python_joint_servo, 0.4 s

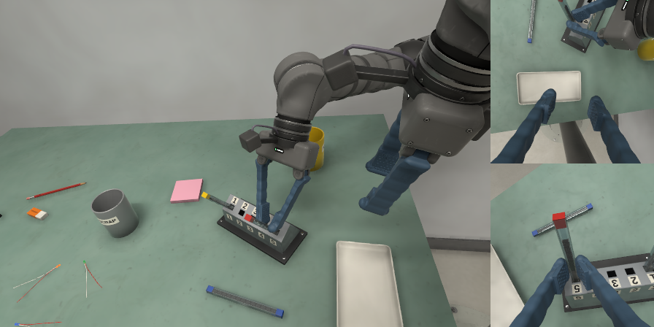R joints 67 4 -62 74 -143 92 143, 618 142 103, 18 47 -86, 93 -36 0, 10. L joints 88 50 -64 125 -128 121 29, 452 168 253, 22 -17 -96, -9 -98 15, 46. Camera 491 464 533, 33 -70 -63, -94 -31 -15
right.servo_j([1.175, 0.068, -1.077, 1.283, -2.497, 1.603, 2.501])
right.gripper.move(0.010)
left.servo_j([1.528, 0.876, -1.116, 2.180, -2.242, 2.109, 0.499])
left.gripper.move(0.046)

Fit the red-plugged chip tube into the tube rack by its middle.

right.servo_j([1.134, 0.099, -1.082, 1.317, -2.505, 1.581, 2.504])
right.gripper.move(0.000)
